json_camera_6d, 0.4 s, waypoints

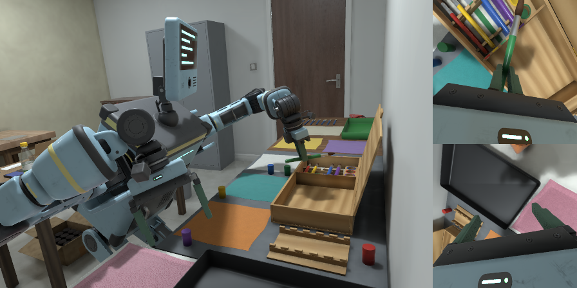R -73 160 584, 38 92 9, -90 39 -17, 110. L 326 49 1111, 35 89 28, 17 24 -96, 13. Base. Camera 495, -9 -96 -25
{"right": {"position": [-0.073, 0.160, 0.584], "rotation": [0.193, 0.011, -0.981, -0.903, 0.393, -0.173], "gripper": 0.110}, "left": {"position": [0.326, 0.049, 1.111], "rotation": [0.922, -0.381, 0.065, 0.166, 0.238, -0.957], "gripper": 0.013}, "base": [0.000, 0.000, 0.000]}

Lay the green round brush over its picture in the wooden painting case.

{"right": {"position": [-0.073, 0.161, 0.584], "rotation": [0.193, 0.011, -0.981, -0.903, 0.392, -0.173], "gripper": 0.110}, "left": {"position": [0.371, 0.041, 1.160], "rotation": [0.734, -0.474, 0.486, 0.609, 0.144, -0.780], "gripper": 0.008}, "base": [0.000, 0.000, 0.000]}
